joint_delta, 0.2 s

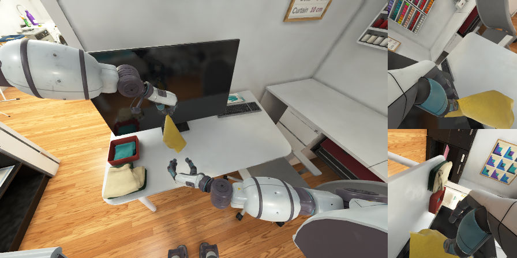R joints 29 49 -78 131 -40 -31 -5, 426 30 463, 95 18 -26, -19 98 0, 42, tips 21 27 153, 30 89 154, 6 89 155. L joints 118 46 -124 116 81 -27 -11, 629 79 634, 35 6 -94, -19 98 -1, 0, tips 21 -49 154, 29 -63 155, 9 -62 155. Torso joints 569. Base. Head -5 48. Camera 104 -7 1073, 67 -6 -74, -9 -100 0

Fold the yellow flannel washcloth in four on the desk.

Rt500500500i500500500m500500500 Lt505463482i499526488m499513493 B500500500
